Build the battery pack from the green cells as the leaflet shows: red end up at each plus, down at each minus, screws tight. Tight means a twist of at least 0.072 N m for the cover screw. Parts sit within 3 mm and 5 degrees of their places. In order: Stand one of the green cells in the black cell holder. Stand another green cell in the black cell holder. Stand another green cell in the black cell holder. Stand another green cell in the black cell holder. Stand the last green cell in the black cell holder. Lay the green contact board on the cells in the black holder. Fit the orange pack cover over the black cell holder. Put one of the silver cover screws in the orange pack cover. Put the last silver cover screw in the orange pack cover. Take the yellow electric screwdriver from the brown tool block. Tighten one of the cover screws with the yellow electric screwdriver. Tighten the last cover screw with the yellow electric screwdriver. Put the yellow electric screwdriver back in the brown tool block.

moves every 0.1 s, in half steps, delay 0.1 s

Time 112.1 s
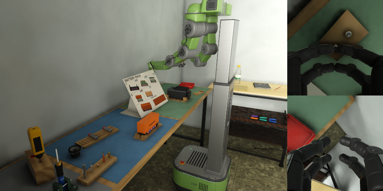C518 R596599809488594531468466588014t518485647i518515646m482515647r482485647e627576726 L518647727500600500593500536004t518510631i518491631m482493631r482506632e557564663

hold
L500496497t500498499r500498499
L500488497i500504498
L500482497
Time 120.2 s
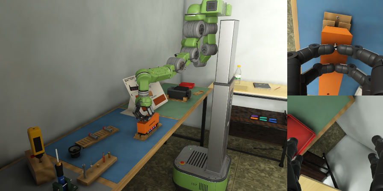C518 R596599809488594532468466588126t518426647i518573647m482573647r482427647e626577726 L498629527500600501408499539003t518510631i518491631m482493630r482506630e551559583

Rt500501500
R496502496500498500500t500510500i500495500m500495500r500505500 Lt500499499i500502499m500501499r500499499
R485508484497494500500t500513500i500489500m500489500r500511500 Lt500500501i500501500m500501500r500499500
R464518465494488500500t500511500i500489500m500489500r500511500 Lt500501500i500499500m500499500r500501500
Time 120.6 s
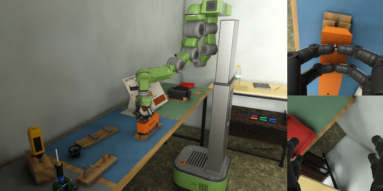C518 R595599808488594531467467588123t518432647i518570647m482570647r482430647e626577726 L498629527500600501408499539003t518510631i518491631m482493630r482507630e551559583

R443528447492480497500t500508499i500489499m500490499r500510499 Lt500502500i500498500m500498500r500502500
R425534431487474496500t500506500i500489500m500490500r500510500 Lt500503500i500496500m500496500r500504500
R418534421486472494500t500505500i500489500m500489500r500511500 Lt500504500i500495500m500494500r500507500
R417534417486470494500t500505500i500488500m500488500r500512500 L503494500m500494500
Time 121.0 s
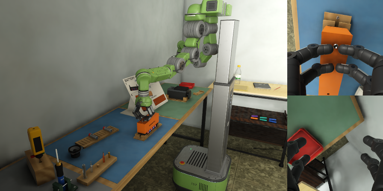C518 R582605797487596523453473584097t518443647i518556647m482556647r482444647e625577722 L498629527500600501408499539008t518513631i518488631m482490630r482509631e551559583

R415534415487468496500t500506500i500489498m500489499r500511499 L503484500m500496500
R415534415487468496500t500507500i500488493m500489493r500511493 L503460500t500503499i500497499m500496500r500504500
R415536415487468493500t500508500i500488487m500488488r500512488 L501430501t500508500i500492499m500491500r500509500
R415538418490468493500t500509498i500488487m500488486r500512486e483494500 L501418501t500513501i500487500m500487500r500514500e499478501
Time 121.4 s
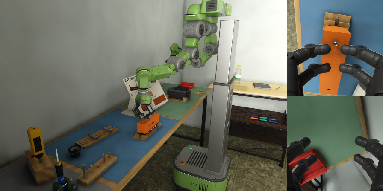C518 R564612778488599512435483574073t518451647i518540642m482541643r482459643e622577719 L498624527500600501408499539016t518516631i518484631m482484630r482516631e551558583

R415542421492468494500t500509494i500489491m500489490r500511490 L503426503500500500500t500515502i500483503m500483503r500517503
R416550422493470493500t500509490i500490496m500489495r500511495 L503448500t500512502r500513503
R415554426493472493500t500511487i500491499m500490499r500510499 L503474500t500507502
R415560429494472494500t500511490i500489499m500488500r500511500 Lm500497501
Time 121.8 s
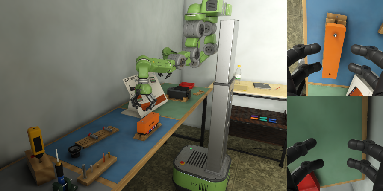C518 R547622762493600505419491559047t518463639i518526631m482526631r482474631e615576718 L498611527499600500408499539049t518533633i518468633m482468633r482533633e551554583

R413562434496472493500t500508495i500494500m500495500r500505500 Li500498501
R416566439497472494500t500507498i500495500m500494500r500506500
R420564446499474496500t500507500i500496500
R436556457497480497500t500509500
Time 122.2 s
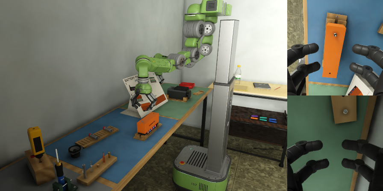C518 R529635748498600501409498542027t518475631i518518631m482518631r482482631e603576718 L498611527500600500408500539053t518534634i518466634m482466634r482534634e551553583

R454540470499486499500t500505500
R473524484500492500500t500505500
Rt500500499i500499499m500498499r500502499
Rt500502498i500495498m500495497r500505497
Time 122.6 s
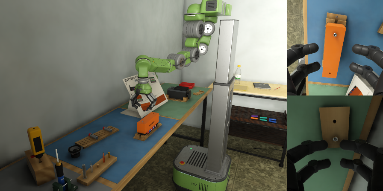C518 R520643742501600501406500533017t518482631i518515631m482516631r482484631e593573718 L498611527500600500408500539053t518534634i518466634m482466634r482534634e551554583

Rt500502500i500501500m500500499r500501500
Rt500503499i500498499m500498499r500502499
R501500501t500502500i500502501m500502501r500498501
hold
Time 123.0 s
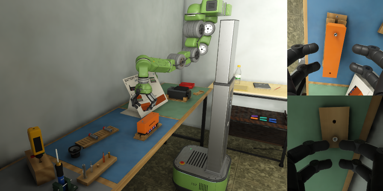C518 R520643742500600501406500533014t518484630i518514630m482514629r482487630e593573718 L498611527500600501408499539053t518534634i518466634m482466634r482534634e551553583

Rt500500501m500502501r500498501 L501498501
R503498500
L503498503
hold
hold
